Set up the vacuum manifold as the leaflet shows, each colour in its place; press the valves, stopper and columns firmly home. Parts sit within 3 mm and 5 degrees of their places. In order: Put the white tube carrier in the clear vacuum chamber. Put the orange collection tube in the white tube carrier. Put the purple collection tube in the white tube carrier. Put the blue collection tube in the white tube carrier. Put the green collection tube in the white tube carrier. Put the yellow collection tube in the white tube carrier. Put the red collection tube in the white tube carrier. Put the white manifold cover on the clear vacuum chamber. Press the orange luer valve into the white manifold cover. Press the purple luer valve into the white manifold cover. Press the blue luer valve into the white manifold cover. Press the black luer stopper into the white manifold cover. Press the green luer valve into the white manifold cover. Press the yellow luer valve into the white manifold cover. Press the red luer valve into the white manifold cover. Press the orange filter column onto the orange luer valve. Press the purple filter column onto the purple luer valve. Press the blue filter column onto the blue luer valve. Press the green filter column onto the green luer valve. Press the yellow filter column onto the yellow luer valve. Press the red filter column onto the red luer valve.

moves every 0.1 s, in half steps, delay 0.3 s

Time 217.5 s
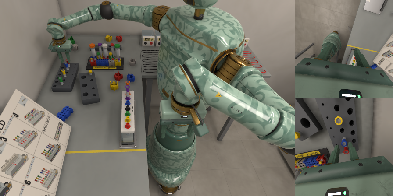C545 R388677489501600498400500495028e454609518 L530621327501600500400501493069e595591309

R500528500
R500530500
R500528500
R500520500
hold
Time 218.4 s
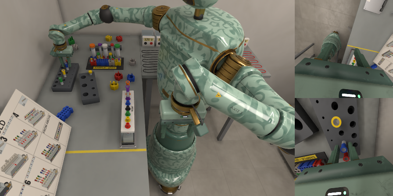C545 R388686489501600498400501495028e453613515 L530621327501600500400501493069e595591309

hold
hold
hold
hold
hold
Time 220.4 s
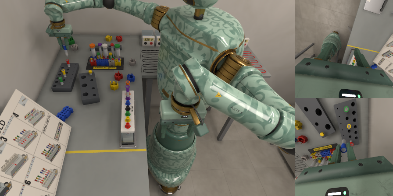C545 R402649477500600499400500494018e457596525 L530621327501600501400501493069e595591309

R582502423
R583500422
R583496422
R583496422
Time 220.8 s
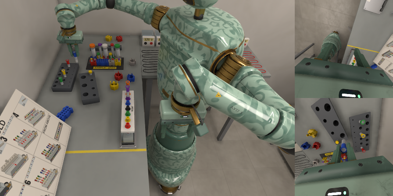C545 R419649462500600499400500494018e457597524 L530621327501600500400501493069e595591309

R582494423
R581492422
R582490420
R581488422
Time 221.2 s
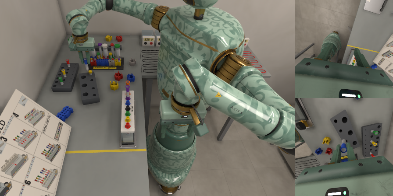C545 R437648446501600500400501494018e454596517 L530621327501600500400501493069e595591309

R582486420
R581488422
R578488423
R578488423
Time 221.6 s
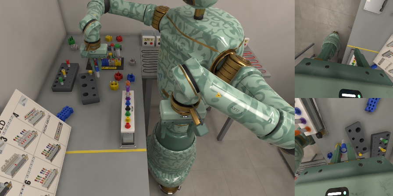C545 R455646430501600500400501494018e450595502 L530621327501600500400501493069e595591309

R580486424
R581486425
R583484433
R581488446
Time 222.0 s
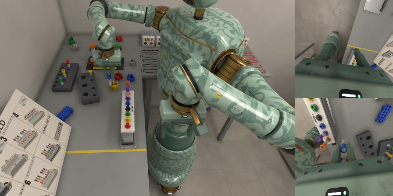C545 R472643414501600500400501494018e450594482 L530621327501600500400501493069e595591309

R557520474
R531552494
R509558504
R501542503
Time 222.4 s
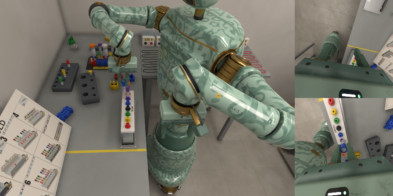C545 R488643403501600500400501494018e453594467 L530621326501600500400501493069e595590309

R499520502
hold
hold
hold
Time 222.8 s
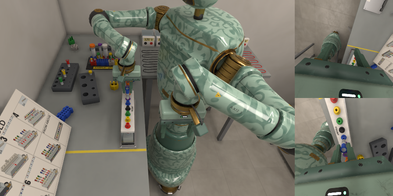C545 R489652403501600500400501494018e453600466 L530621327501600500400501493069e595591309

hold
R503504499502500501500
R503510499
R503514499
R502512501
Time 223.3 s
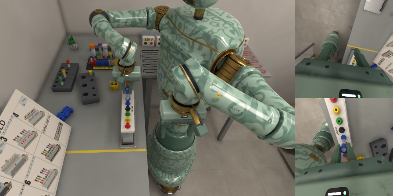C545 R489653403501600500400501494018e453600466 L530621327501600500400501493069e595591309

R500508500
R500502500
hold
hold
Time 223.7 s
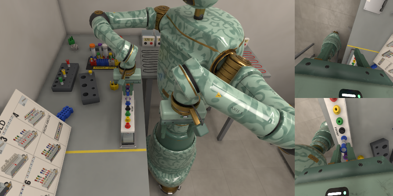C545 R489655403501600501400501494018e453601466 L530621327501600500400501493069e595591309

R500506500
R502512501
R502516501
R501518503
R501518503
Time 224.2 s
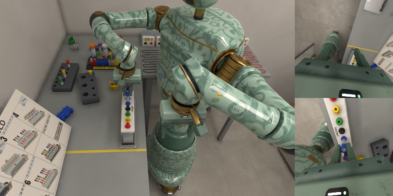C545 R489656403501600501400501494018e453602466 L530621327501600500400501493069e595591309

hold
R500508500
R502500501
hold
R501498503
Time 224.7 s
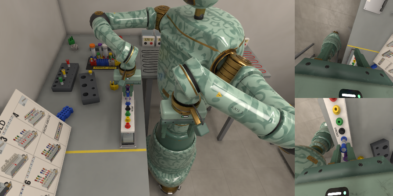C545 R489656403500600500400500494018e453602466 L530621327501600500400501493069e595591309

R501498503500500500500
hold
R502498501500500500510
hold
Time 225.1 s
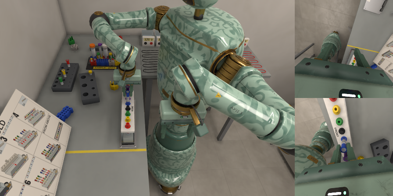C545 R489656403501600500400501494018e453602466 L530621327501600501400501493069e595591309

hold
R500500500
hold
hold
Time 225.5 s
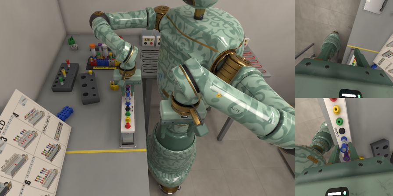C545 R489656403501600500400501494028e453602466 L530621327501600500400501493069e595591309

R502496501
R502480501
R496462502
R482448509
R464446521
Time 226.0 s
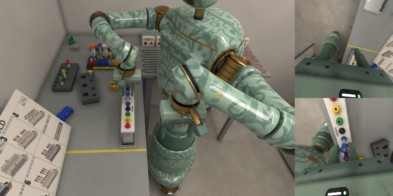C545 R489655403501600500400501494028e453601466 L530621327501600500400501493069e595591309

R435468538
R414498550
R405514553
R404518555
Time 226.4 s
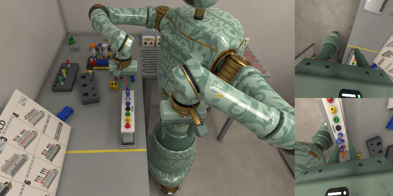C545 R481645407501600500400501494028e451594473 L530621326501600501400501493069e595591309

R404516555
R405516553
R404516555
R404516555
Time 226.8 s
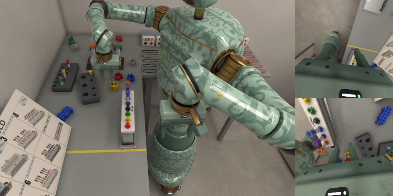C545 R460649418501600500400501494028e449595490 L530621327501600501400501493069e595591309

R404516555
R405516553
R405516553
R404516555
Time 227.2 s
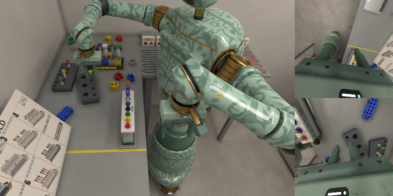C545 R439652429501600499400501494028e450596501 L530621327501600501400501493069e595591309

R406516554
R405516553
R403516552499500502500
R406518552
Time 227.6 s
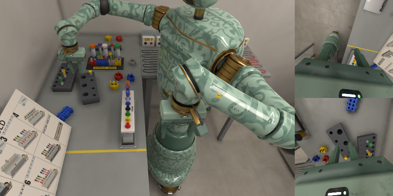C545 R418656440501600499400501494028e450598505 L530621327501600500400501493069e595591309

R411530551
R418546545500500500500
R442566531
R470578516
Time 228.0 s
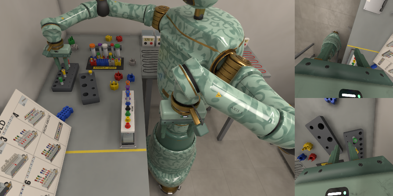C545 R398660451501600498400501494028e450600502 L530621327501600500400501493069e595591309

R489566505
R498542499
R501520498
hold
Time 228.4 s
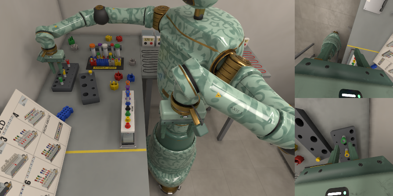C545 R389675456502600498400501494028e449608495 L530621327501600500400501493069e595591309

R501500498
hold
hold
hold
hold
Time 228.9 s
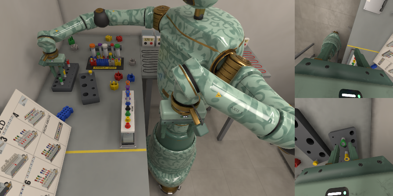C545 R389677455501600498400501494028e449610495 L530621327501600500400501493069e595591309

R501500498
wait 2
R502498501
hold
R502500501
R503510499
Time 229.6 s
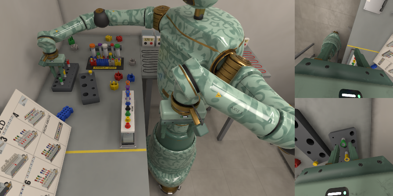C545 R389677455501600498400501494028e449610495 L530621327501600500400501493069e595591309

R504520501
R504526501
R503528502
R502526501
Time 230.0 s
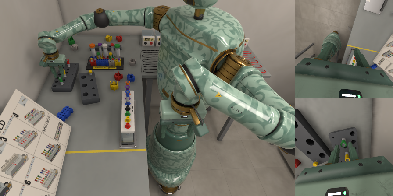C545 R390680455501600498400501494028e449611495 L530621327501600500400501493069e595591309

R500520500
R500510500
hold
hold
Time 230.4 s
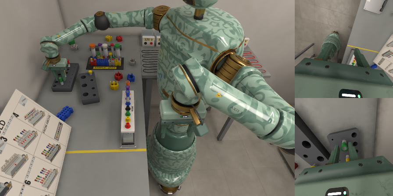C545 R390685455501600498400501495028e449614494 L530621327501600500400501493069e595591309

hold
R500498500500500500472
hold
hold
R502500501
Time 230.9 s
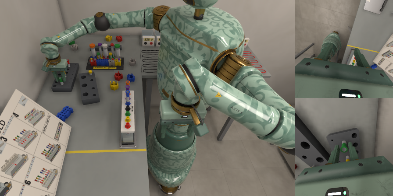C545 R390686455501600498400501494028e449614494 L530621327501600500400501493069e595591309

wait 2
R500490500
R500472500
R500450500
R502428501
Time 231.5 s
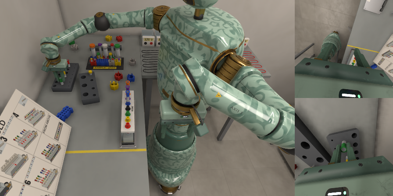C545 R390685455501600498400501495018e449614494 L530621327501600500400501493069e595591309

R502414501
R500410500
R505408496
R514406490
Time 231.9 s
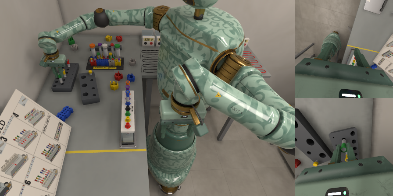C545 R390673455501600498400501494018e449606497 L530621327501600500400501493069e595591309

R532416478
R557438459500502500500
R576462446
R585480440
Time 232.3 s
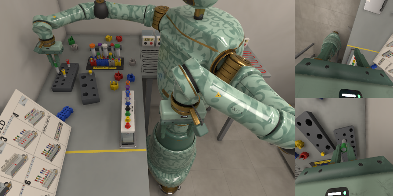C545 R392654454501600498400500494018e450596499 L530621327501600501400501493069e595591309

R589488435
R590492433e498502492
R589492435e497504486
R590494436e496502478
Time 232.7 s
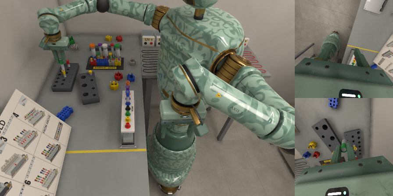C545 R408646443500600498400500495018e451592502 L530621327501600501400501493069e595591309

R590492436e496500471
R590492436
R589490435
R592492434
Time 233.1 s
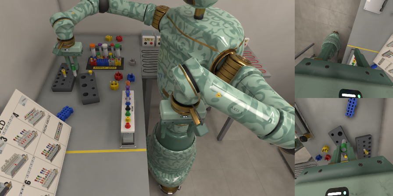C545 R428645430501600499400500495018e450593498 L530621327501600500400501493069e595591309

R590492436
R590492436500500500500
R590492436
R588492437
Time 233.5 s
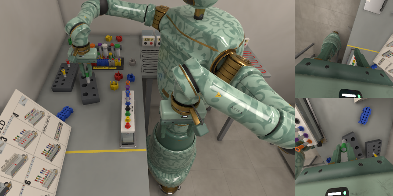C545 R447643416501600499400501495018e450592488 L530621327501600500400501493069e595590309

R588490437
R588490437
R588492437
R589496438
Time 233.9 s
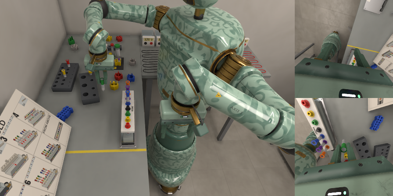C545 R466641403500600500400500495018e452591472 L530621327501600500400501493069e595590309

R577516449
R550546466
R524558483e507548473
R509548494
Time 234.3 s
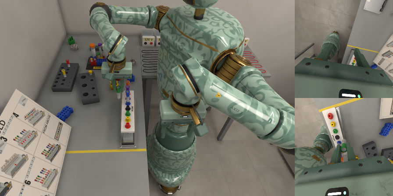C545 R487642389500600500400500495018e458591455 L530621326501600500400501493069e595590309

R502528501
R501512503
hold
hold
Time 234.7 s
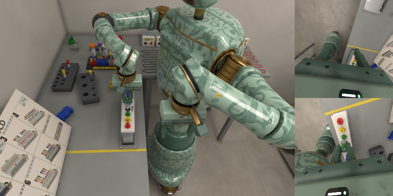C545 R490651386501600500400501495018e459599452 L530621327501600500400501493069e595591309

R500498500
R500498500
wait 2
R502504501501500498500
R501510503
R501514503
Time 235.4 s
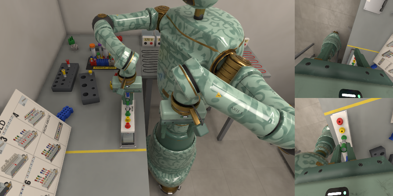C545 R490652386501600500400501495018e459599452 L530621327501600500400501493069e595591309

R500514500
hold
R502502501
hold
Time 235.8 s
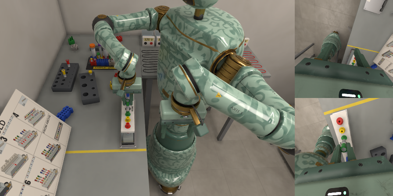C545 R490654387501600500400501495018e459601452 L530621327501600501400501493069e595591309

hold
hold
hold
R499500502
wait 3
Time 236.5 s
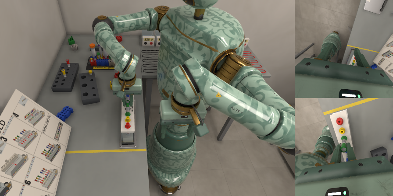C545 R490655387501600500400501495018e459601452 L530621327501600501400501493069e595591309

R501506503
R501512503
R502516501
R502522501
hold
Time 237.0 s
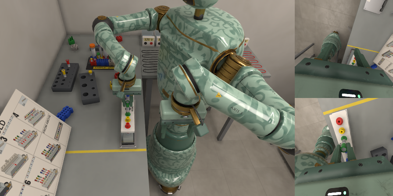C545 R490656387502600500400502495018e458601453 L530621327501600500400501493069e595591309

hold
R499512502
R499504502
R499502502
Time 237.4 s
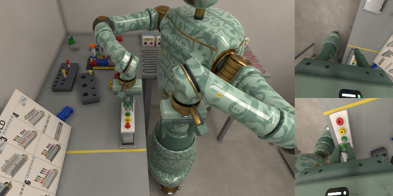C545 R490656387501600499400501495018e458602452 L530621327501600500400501493069e595591309

hold
hold
R501502503500500500510
hold
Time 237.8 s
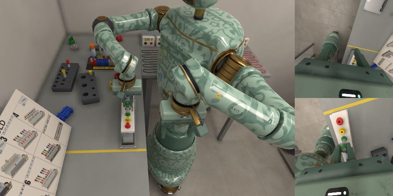C545 R490656387502600500400502495018e458602452 L530621327501600501400501493069e595591309

hold
hold
R500498500
hold
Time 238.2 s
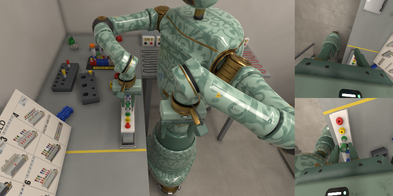C545 R490656387502600500400502495028e458602453 L530621327501600500400501493069e595591309

R500490500
R500472500
R493452507
R478440521
R454452541
R432482560
